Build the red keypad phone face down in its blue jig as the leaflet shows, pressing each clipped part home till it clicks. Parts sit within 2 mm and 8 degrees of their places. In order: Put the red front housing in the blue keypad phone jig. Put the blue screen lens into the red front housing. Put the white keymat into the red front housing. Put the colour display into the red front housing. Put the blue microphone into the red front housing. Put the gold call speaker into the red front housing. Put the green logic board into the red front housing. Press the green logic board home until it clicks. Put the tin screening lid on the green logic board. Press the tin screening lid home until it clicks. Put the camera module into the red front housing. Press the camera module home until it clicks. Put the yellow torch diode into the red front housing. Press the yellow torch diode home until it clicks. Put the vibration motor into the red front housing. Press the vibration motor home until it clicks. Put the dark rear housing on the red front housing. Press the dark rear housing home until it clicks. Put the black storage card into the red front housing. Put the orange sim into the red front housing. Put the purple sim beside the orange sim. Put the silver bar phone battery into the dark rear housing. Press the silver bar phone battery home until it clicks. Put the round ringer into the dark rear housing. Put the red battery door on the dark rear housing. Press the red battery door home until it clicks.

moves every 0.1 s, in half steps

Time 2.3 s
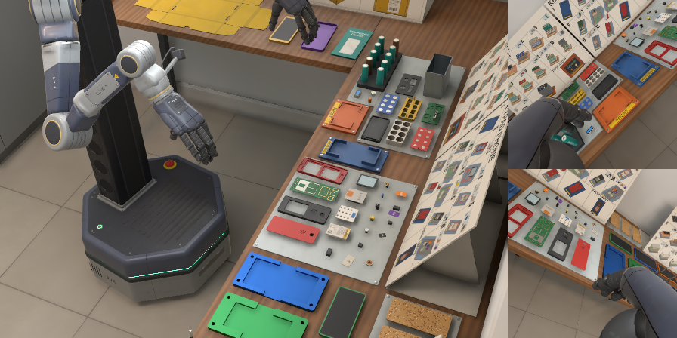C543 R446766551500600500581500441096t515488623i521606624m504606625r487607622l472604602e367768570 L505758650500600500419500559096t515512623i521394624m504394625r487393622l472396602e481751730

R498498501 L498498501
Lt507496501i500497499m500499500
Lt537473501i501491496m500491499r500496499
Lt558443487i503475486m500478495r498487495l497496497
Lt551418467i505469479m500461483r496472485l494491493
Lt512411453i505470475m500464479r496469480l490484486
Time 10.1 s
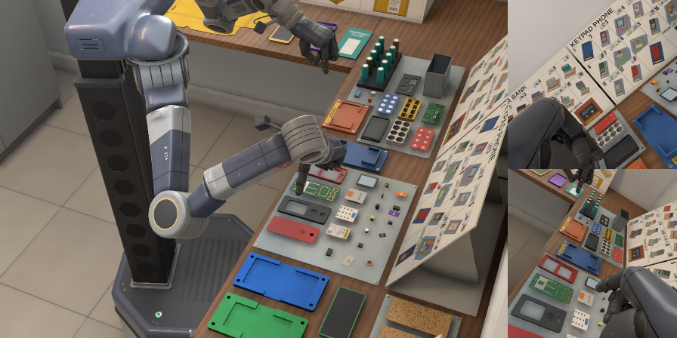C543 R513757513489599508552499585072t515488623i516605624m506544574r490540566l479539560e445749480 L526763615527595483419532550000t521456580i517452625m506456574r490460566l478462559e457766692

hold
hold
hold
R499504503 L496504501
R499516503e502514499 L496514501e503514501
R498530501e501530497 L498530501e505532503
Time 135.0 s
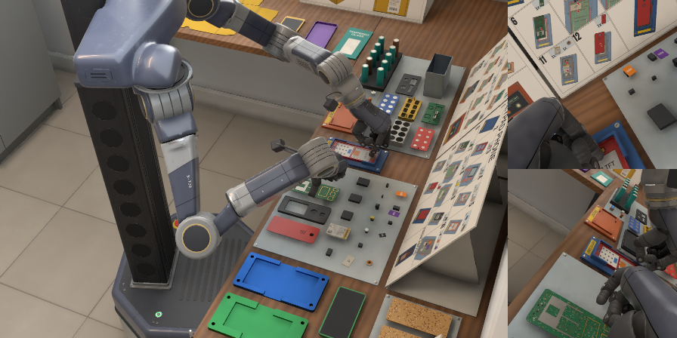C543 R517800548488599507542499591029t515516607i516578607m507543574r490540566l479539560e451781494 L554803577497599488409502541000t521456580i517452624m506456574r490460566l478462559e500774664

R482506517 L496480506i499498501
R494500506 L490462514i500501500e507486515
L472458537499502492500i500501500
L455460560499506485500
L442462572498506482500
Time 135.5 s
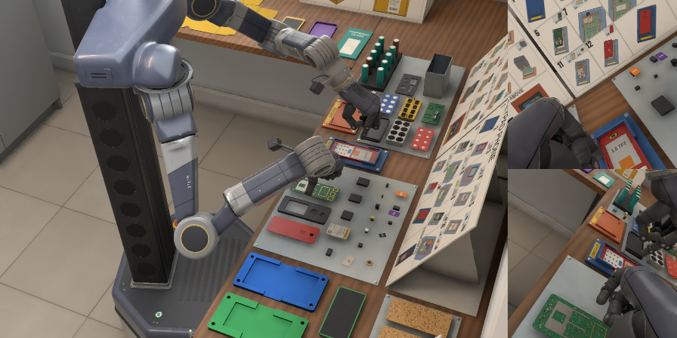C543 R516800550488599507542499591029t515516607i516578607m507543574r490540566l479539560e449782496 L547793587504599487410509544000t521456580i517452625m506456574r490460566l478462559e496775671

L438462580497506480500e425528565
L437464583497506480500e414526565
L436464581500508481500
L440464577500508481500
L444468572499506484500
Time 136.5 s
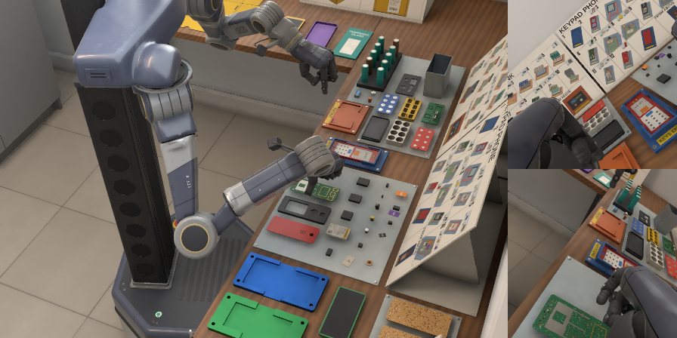C543 R516800550488599507542499591029t515516607i516578607m507543574r490540566l479539560e450782496 L526780615527595483419532549000t521456580i517452625m506456574r490460566l478462559e457782693

hold
R497512499
R499524498
R499526498
R499520498
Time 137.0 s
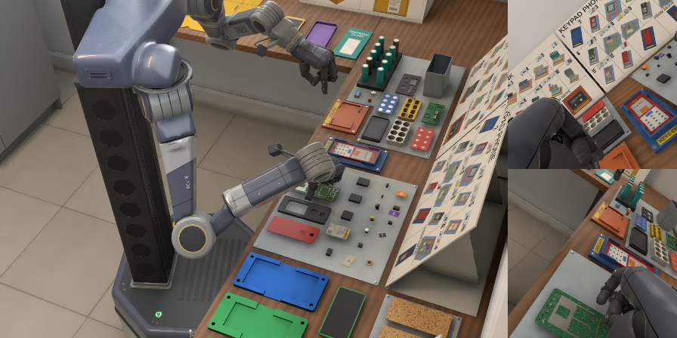C543 R516805550488599507542499591029t515516607i516578607m507543574r490540566l479539560e448784497 L526780615527595483419532549000t521456580i517452625m506456574r490460566l478462559e457782693

R498516501e494502500
R498514501
hold
hold
hold
Rt501504499i501495500
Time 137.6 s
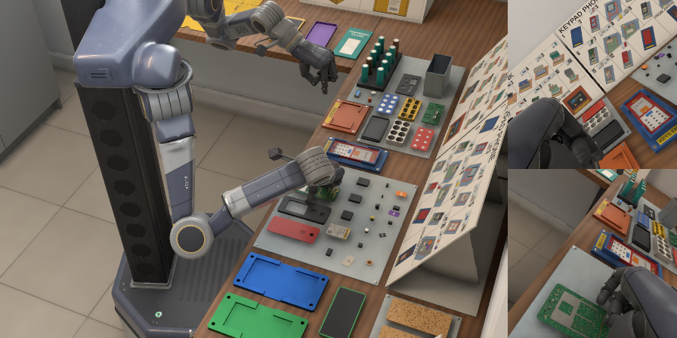C543 R516807549488599507542499591029t515516607i516578607m507543574r490540566l479539560e447784497 L526780615527595483419532549000t521456580i517452625m506456574r490460566l478462559e457782693

R498500501
Rt501504499i501495500
Rt500501500i500499500
Rt500503499i500498499m500500498r500500498l500500498
Rm500500497r500500497
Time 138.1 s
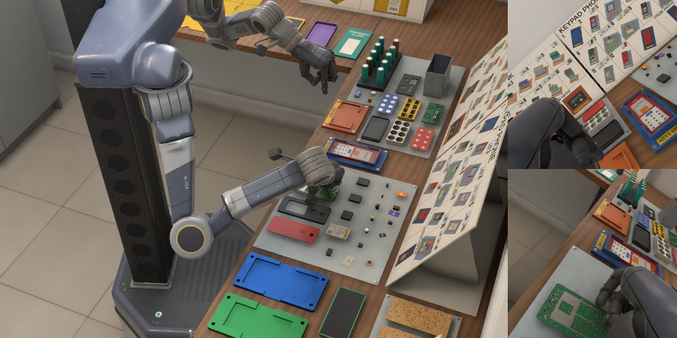C543 R516807550488599507542499591026t516518607i516576608m507543573r490540565l479539559e447784497 L526780615527595483419532549000t521456580i517452625m506456574r490460566l478462559e457782693

Ri500497499m500500497l500500497
Rm500500497r500500497
hold
Rm500500497r499501498l500501499
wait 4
R499500498
hold
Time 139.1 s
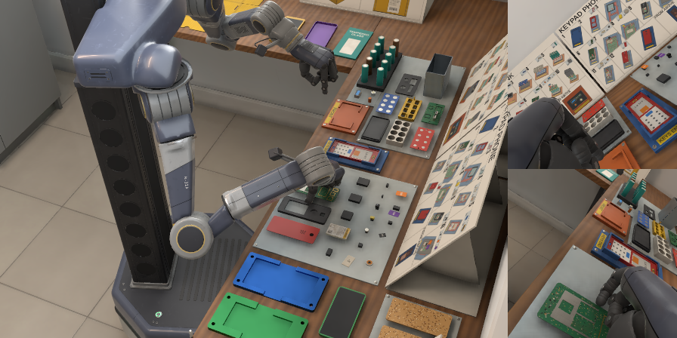C543 R516807549488599507542499591026t517518607i516576607m507543568r490541561l478540556e447784497 L526780615527595483419532549000t521456580i517452625m506456574r490460566l478462559e457782693

hold
hold
R498492501
R498482501
R499472503
R504466507
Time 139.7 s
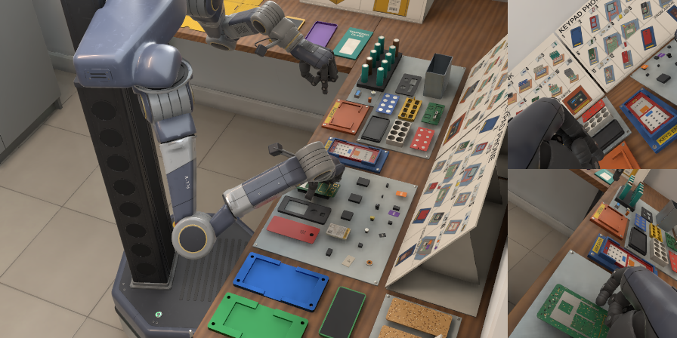C543 R517803550488599507542499591026t517519607i516576608m507543568r490541561l478540556e448783496 L526780615527595483419532549000t521456580i517452625m506456574r490460566l478462559e457782693

R519472525
R536480545
R550492561
R557498569
R561502574e577474521
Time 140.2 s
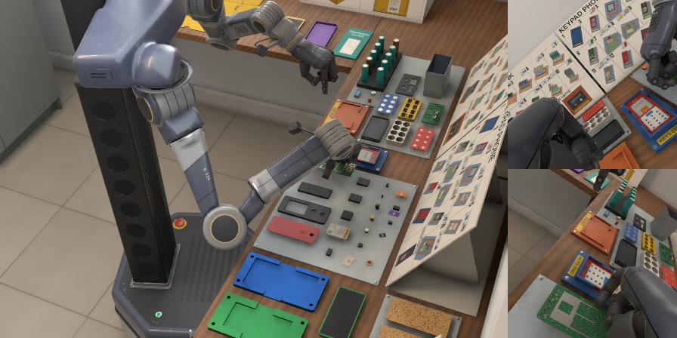C543 R529800564487599507542499591026t517519607i516576608m507543568r490541561l478540556e464778497 L526780615527595483419532549000t521456580i517452625m506456574r490460566l478462559e457782693

R560502572e576472525
R555502568499502498500t499502499i501496499l501500499
R550504561
R538512544
R524518528
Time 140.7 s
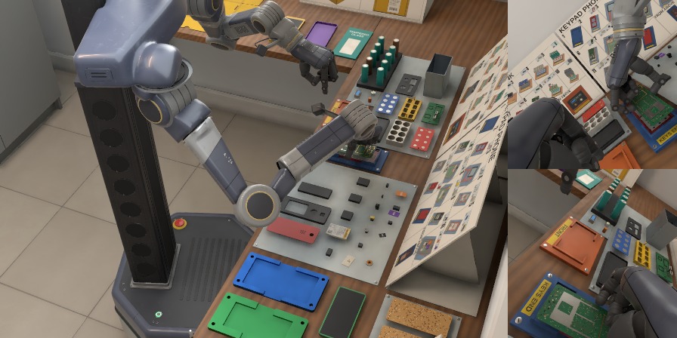C543 R542802580487599506543500590026t516519607i517576608m507543568r490541561l479540555e481772505 L526780615527595483419532549000t521456580i517452625m506456574r490460566l478462559e457782693

R511514513
hold
hold
hold
R497504499506498504500
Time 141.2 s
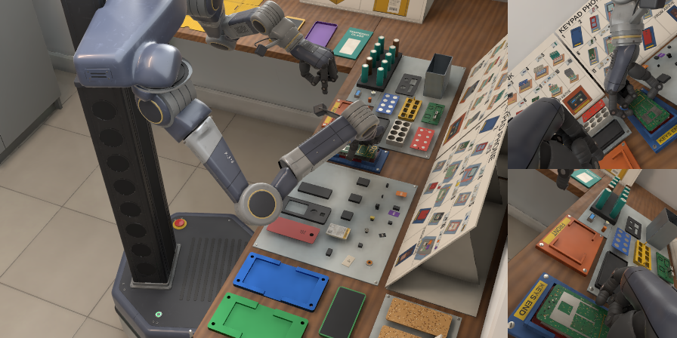C543 R543803581487599507542499591026t516519607i517576608m507543568r490541561l479540555e482773507 L526780615527595483419532549000t521456580i517452625m506456574r490460566l478462559e457782693

R499510498511496507500
R499512498508498506500
R498510501
hold
hold
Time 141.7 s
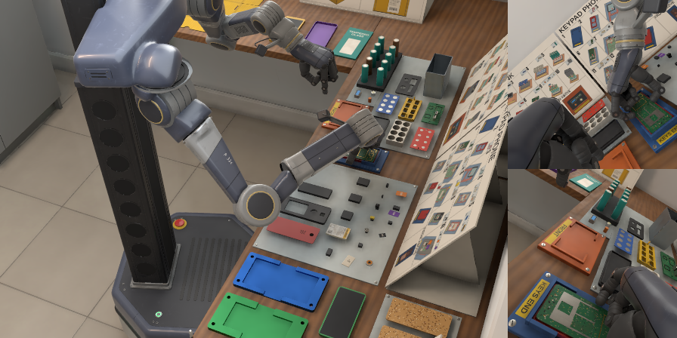C543 R543806581484598512541496591026t516519607i517576608m507543568r490541561l479540555e481774508 L526780615527595483419532549000t521456580i517452625m506456574r490460566l478462559e457782693

hold
hold
R499498496
R498498494
R499498498
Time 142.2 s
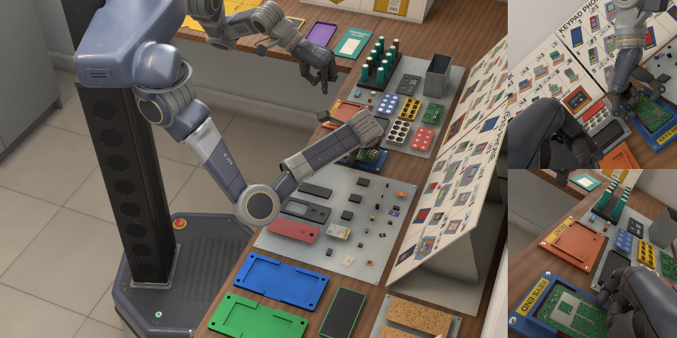C543 R543806581484598511542496591026t516519607i517576608m507543568r490541561l479540555e481774508 L526780615527595483419532549000t521456580i517452625m506456574r490460566l478462559e457782693

R499500503
hold
hold
hold
R494498502
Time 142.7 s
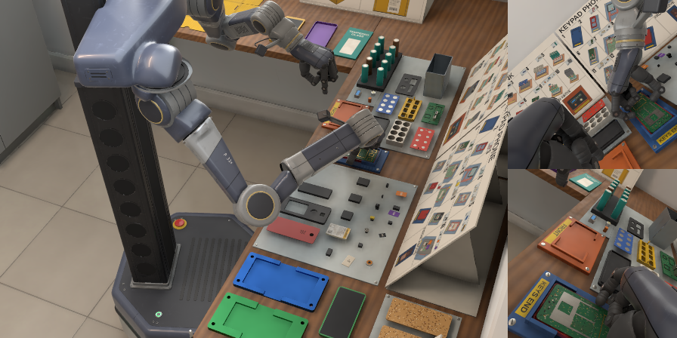C543 R543806581484598511542496591026t516519607i517576608m507543568r490541561l479540555e481774508 L526780615527595483419532549000t521456580i517452625m506456574r490460566l478462559e457782693

hold
hold
R499500498
R501500497
hold
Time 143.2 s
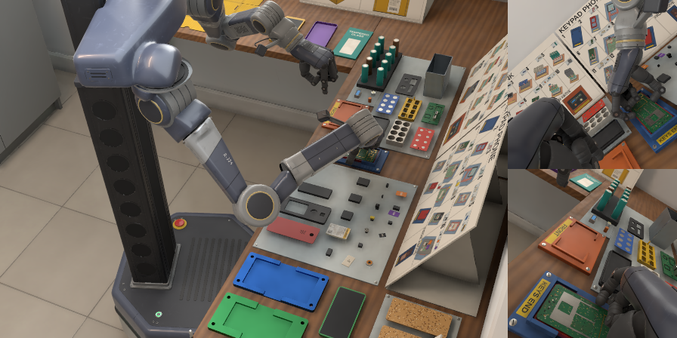C543 R543806581484598511542496591026t516519606i517576608m507543568r490541561l479540555e481774508 L526780615527595483419532549000t521456580i517452625m506456574r490460566l478462559e457782693

hold
hold
hold
Rt499501500i500498500
Rt501500500i500499500
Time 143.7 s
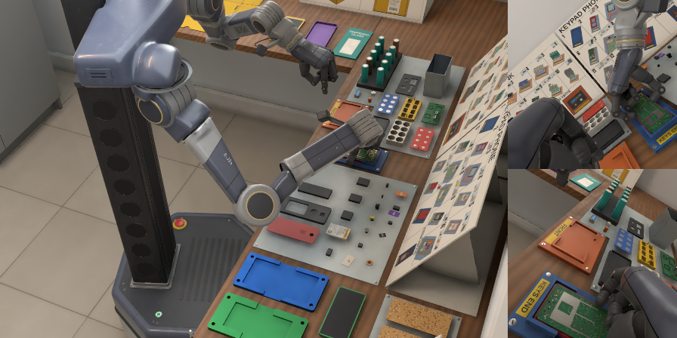C543 R543806581484598511542496591026t516519607i516576608m507543568r490541561l479540555e481774508 L526780615527595483419532549000t521456580i517452625m506456574r490460566l478462559e457782693

Rt499498500i500502500
Rt500497501i500503501
hold
hold
R498500501t500498501
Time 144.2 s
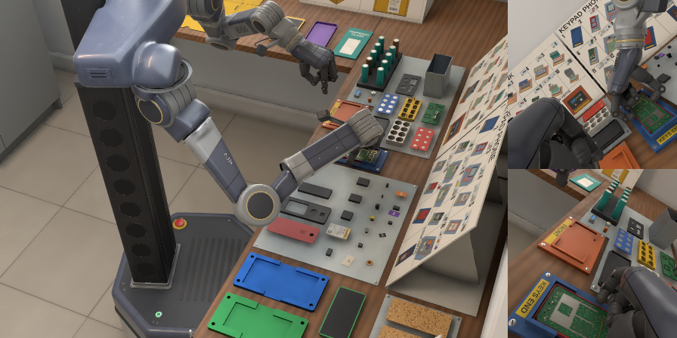C543 R543806581484598511541496591029t516517607i516579609m507543568r490541561l479540555e481774508 L526780615527595483419532549000t521456580i517452625m506456574r490460566l478462559e457782693

hold
Rt500498501
hold
Rt500497501
hold
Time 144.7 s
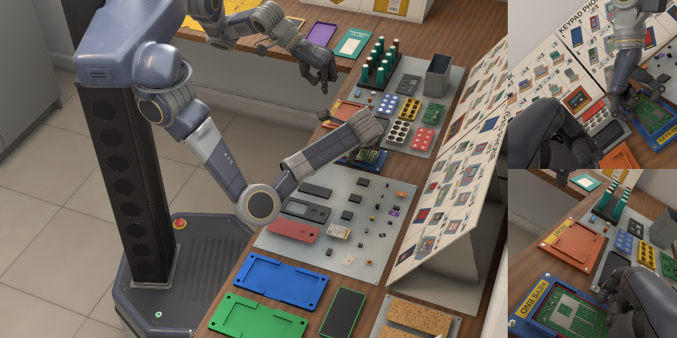C543 R543806581484598511541496591030t516516607i516579609m507543568r490541561l479540555e482774508 L526780615527595483419532549000t521456580i517452625m506456574r490460566l478462559e457782693

hold
R496486489500500500500t500504499i500495499m499500506r500499505l500499505
R495470472
R493474441499504498500e481492468
R491488412497508499500t500503499i500496499e463500460
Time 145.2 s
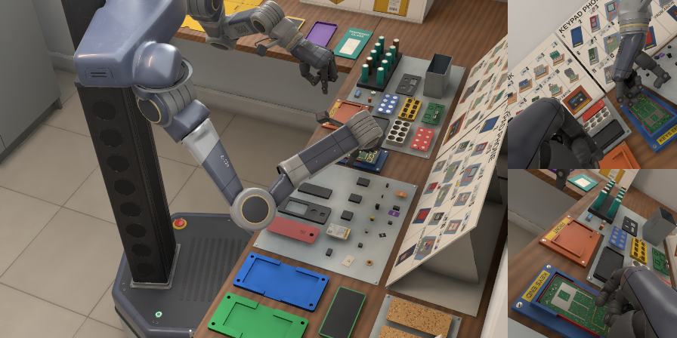C543 R542802572485598511543497590025t516519607i516574608m506543574r490540566l478539560e479773504 L526780615527595483419532549000t521456580i517452625m506456574r490460566l478462559e457782693

R488496396497508499500t500501499i500498499e455504460
R489500394499508498500t500503499i500496499m500500499r500500499l501500499e454506465
R489500394497508499500t500499500i500499500m501500500r500500501l501500500e456502469
R488500394498508501500t500502500i500497500m500500499r500500499l500500499e461498471 L499500498
R488498394498506501500i500501500m500500501r500500501l500500501e463496472 L506508485499500496500
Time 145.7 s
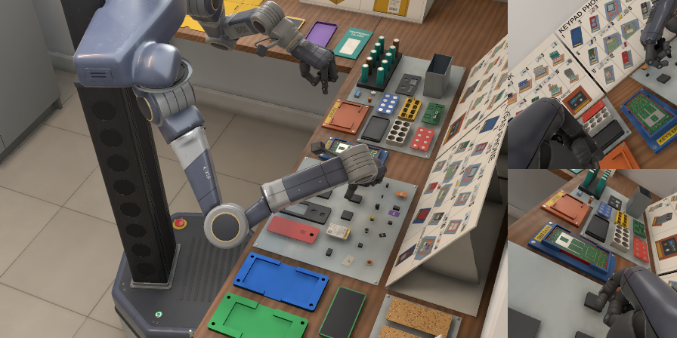C543 R539802543486598511550497586021t516521606i517570607m506543573r490540565l479539559e466774495 L527780614528595483419532549000t521456580i517452625m506456574r490460566l478462559e457782693

R489498394497506499500i500498500m500500501l500501500e468494473 L513516470495500491500
R489498394497508499500i500502500e470490474 L523526448490498484500
R489500394497508499500 L530534433487498479500
R489500394497508499500 L533540421485498475500
R489498394497508499500l500499500 L536542418485498475500
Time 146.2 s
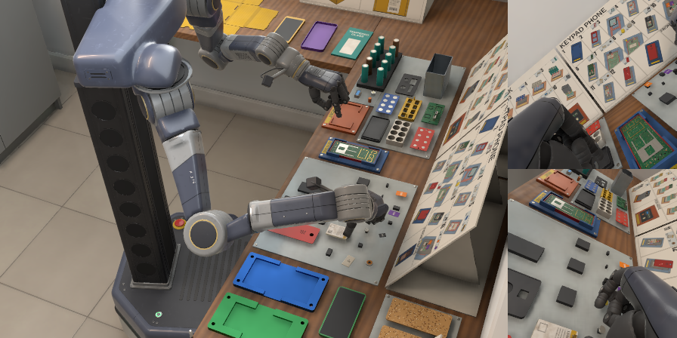C543 R537802513489599510557498582020t516522606i517572607m506543574r490540566l479540559e458772488 L535789597543587475425550544000t521456580i517452625m506456574r490460566l478462559e452790682

R489498398497508499500 L533538423486498477500
R491500404497508499500e490474476 L528536433489498479500
R492502420e495476479 L519534451490500484500
R493502443498502501500 L511532469493500492500
R495502472 L506532485
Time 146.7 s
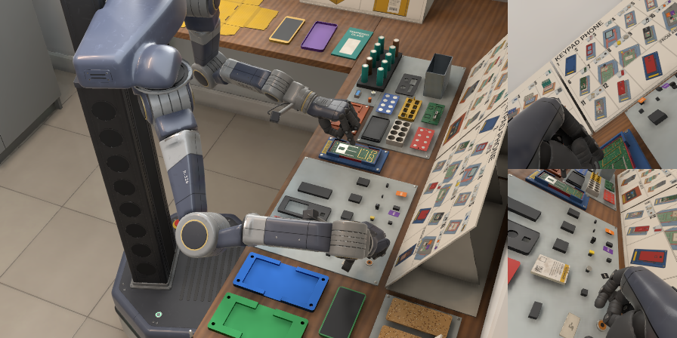C543 R535803492489599510560498580021t516522606i517572607m506543574r490540566l478539560e455767483 L541798583554578468433563539000t521456580i517452625m506456574r490460566l478462559e447796668

L503530495499500498500
L500520500
R499498503
L498500501
hold
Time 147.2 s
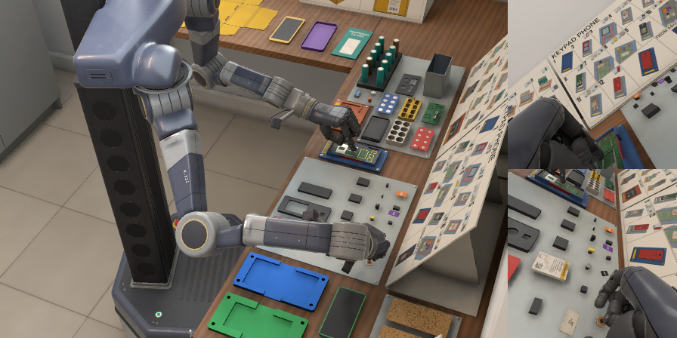C543 R535803491489599510560499580021t516522606i517572607m506543574r490540566l478539560e455767483 L542802582555578468433563539000t521456580i517452625m506456574r490460566l478462559e446797667

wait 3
R499498503
hold
hold
L499502503
L499508503
L499512503
L499514503
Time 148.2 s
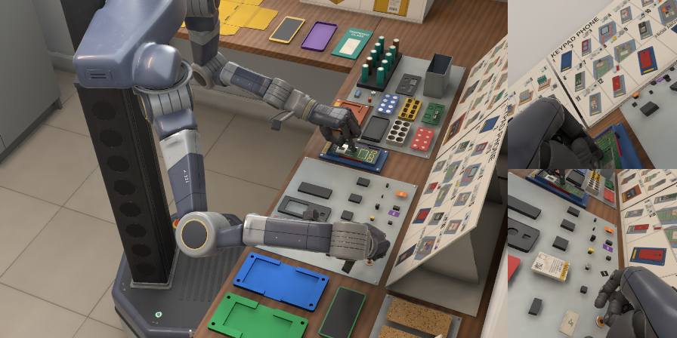C543 R535803492489599510560499580021t516522606i517572607m506543574r490540566l478539560e455767483 L542803582555577468433563539000t521456580i517452625m506456574r490460566l478462559e446797667

R499498503 L499518503
L499520503
L501524502
L503528501i501505498
L503528501i501506498
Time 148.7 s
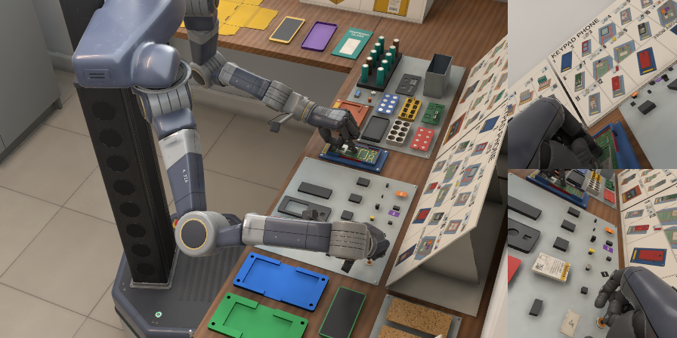C543 R535802492489599510560499580021t516522606i517572607m506543574r490540566l478539560e456767483 L541804582556576467434565539000t521456580i516447626m506456574r490460566l478462559e446796668

L503528503i501506498
L506528506i502511497
Li502512496
hold
Lt500501501
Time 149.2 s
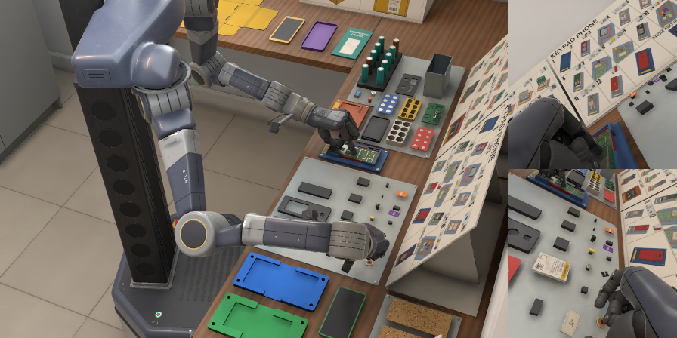C543 R535802492490599510560499580021t516522606i517572607m506543574r490540566l478539560e456767483 L541804582555576467434564539000t521455580i516446626m506456574r490460566l478462559e446796668

hold
Li502513496
R497504505 L506518506t500502501i502514495
R491516510 L505500509
R487524513 L499480523504498505500i502512496e517490524
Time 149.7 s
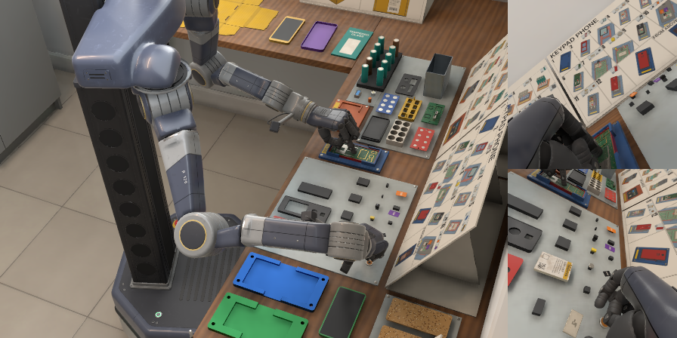C543 R534804492489599510561499580021t516522606i517572607m506543574r490540566l478539560e454769484 L541804582555577468433564539000t521456581i517449625m506456574r490460566l478462559e446796668

R489520512 L488464544508498510500t500499500i502511496e525480549
R490516508 L476450561510500516500e530472564
R493514504 L471442569511502520500i500499500
R496512501 L467442570511502521500i499497501
L467444570513502521500i499496502
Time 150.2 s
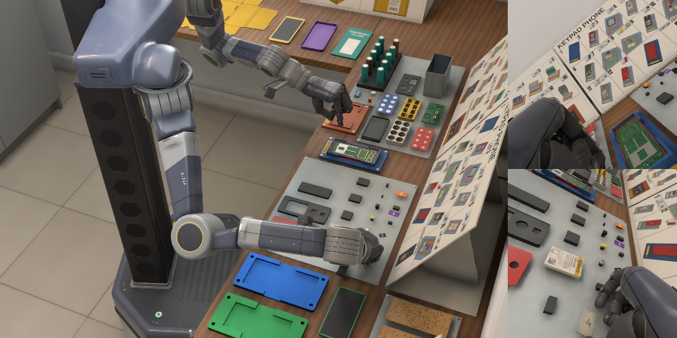C543 R532809494489599510560499580020t516522606i517572607m506543574r490540566l478539560e452771485 L535792598543587475425549544000t521456581i518457622m506456574r490460566l478462559e454788685

L469446570513502521500i499496502
L471448565513502519500
Rt501500501 L474456553510502518500i500498501
L480468541509500514500
L487480525i500499500
